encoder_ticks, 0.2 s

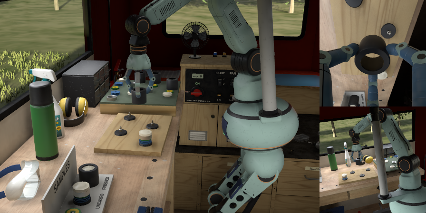R joints -35 20 92 -6 61 -117, 414 282 172, 0 -1 -100, -90 44 -1, 52, tips 0 -34 146, 29 16 146, -30 17 146. Torso joints 275. Base. Camera 184 1693 609, 10 -94 -33, -99 -11 0
1654,2276,3099,1985,2745,720,52,0,-34,146,29,16,146,-30,17,146,275,0,0,2048

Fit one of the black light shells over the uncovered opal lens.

1627,2289,3083,1981,2750,647,37,0,-23,143,16,8,141,-16,9,141,275,0,0,2048
